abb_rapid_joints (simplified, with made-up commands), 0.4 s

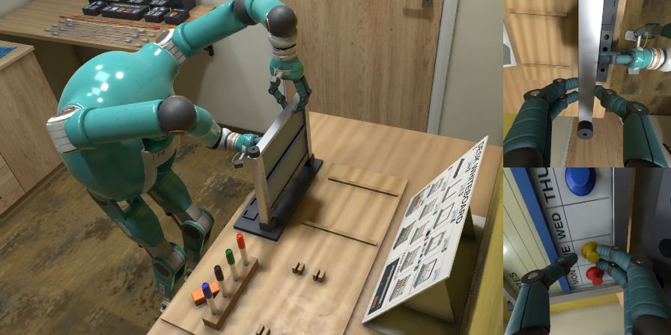R joints 126 15 -120 110 20 -103 -32, 541 57 120, 100 5 -8, -8 10 -99, 26, tips 0 -23 145, 12 22 146, -12 20 146. L joints 132 43 -83 62 -68 102 -130, 565 80 284, 1 1 -100, -100 0 -1, 17, tips 0 17 144, 12 -18 145, -12 -17 145. Torso joints 431. Base. Camera 1059 -836 980, -44 62 -65, 87 48 -14
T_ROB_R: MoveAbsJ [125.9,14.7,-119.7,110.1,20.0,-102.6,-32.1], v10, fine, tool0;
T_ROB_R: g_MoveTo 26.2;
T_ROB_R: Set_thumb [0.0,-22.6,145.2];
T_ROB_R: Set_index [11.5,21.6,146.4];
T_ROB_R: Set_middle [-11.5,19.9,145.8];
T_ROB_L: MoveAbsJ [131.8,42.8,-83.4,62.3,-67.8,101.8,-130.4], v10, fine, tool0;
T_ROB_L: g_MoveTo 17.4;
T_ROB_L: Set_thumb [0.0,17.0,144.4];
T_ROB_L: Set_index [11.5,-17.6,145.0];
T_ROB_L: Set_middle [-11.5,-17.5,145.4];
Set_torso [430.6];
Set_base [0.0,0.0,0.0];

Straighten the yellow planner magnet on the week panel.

T_ROB_R: MoveAbsJ [126.1,15.7,-118.6,115.5,21.2,-106.0,-31.3], v80, fine, tool0;
T_ROB_R: g_MoveTo 34.0;
T_ROB_R: Set_thumb [0.0,-26.6,145.2];
T_ROB_R: Set_index [11.5,24.6,146.4];
T_ROB_R: Set_middle [-11.5,24.8,146.8];
T_ROB_L: MoveAbsJ [131.3,42.8,-83.6,62.6,-67.8,101.5,-130.3], v20, fine, tool0;
T_ROB_L: g_MoveTo 4.8;
T_ROB_L: Set_thumb [0.0,18.1,144.4];
T_ROB_L: Set_index [11.5,-18.6,145.0];
T_ROB_L: Set_middle [-11.5,-18.5,145.4];
Set_base [0.1,0.0,0.0];
